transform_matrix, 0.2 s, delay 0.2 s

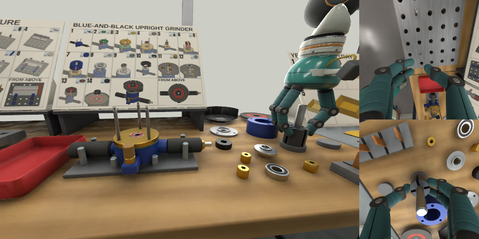R 435 -305 50, -1 2 -100, 22 98 2, 32, tips 0 -25 145, 12 24 146, -12 24 146. L 373 452 195, 0 0 -100, 98 -17 0, 19, tips 0 19 145, 12 -18 146, -12 -18 147. Base. Head -6 16. Camera 190 -10 148, 96 -10 -27, -11 -99 0
right matrix: -0.976 0.219 -0.006 0.435 0.218 0.976 0.022 -0.305 0.011 0.020 -1.000 0.050; gripper: 0.032; thumb: 0.000 -0.025 0.145; index: 0.012 0.024 0.146; middle: -0.012 0.024 0.146
left matrix: 0.173 0.985 0.003 0.373 0.985 -0.173 0.001 0.452 0.001 0.003 -1.000 0.195; gripper: 0.019; thumb: 0.000 0.019 0.145; index: 0.012 -0.018 0.146; middle: -0.012 -0.018 0.147
base: 0.000 0.000 0.000
head: -0.107 0.276

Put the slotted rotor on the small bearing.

right matrix: -0.976 0.219 -0.005 0.436 0.218 0.976 0.021 -0.305 0.009 0.020 -1.000 0.079; gripper: 0.017; thumb: 0.000 -0.009 0.140; index: 0.012 0.012 0.143; middle: -0.012 0.012 0.143
left matrix: 0.173 0.985 0.004 0.372 0.985 -0.173 0.001 0.452 0.001 0.003 -1.000 0.195; thumb: 0.000 0.020 0.145; index: 0.012 -0.019 0.146
